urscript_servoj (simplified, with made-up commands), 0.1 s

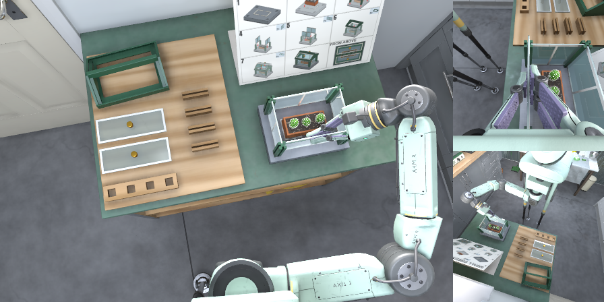R joints 93 96 -76 89 -37 106 -85, 570 -230 150, -8 70 -71, 99 12 0, 2. Torso joints 582. Base. Camera 354 26 1035, 22 -2 -98, -7 -100 1
servoj([1.6162, 1.6824, -1.3178, 1.5595, -0.6418, 1.8509, -1.4915])
rq_move(250)
set_torso([0.582])
set_base([0.000, 0.000, 0.0000])

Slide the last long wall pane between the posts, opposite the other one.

servoj([1.6239, 1.6494, -1.3376, 1.5816, -0.6788, 1.8323, -1.5046])
rq_move(255)
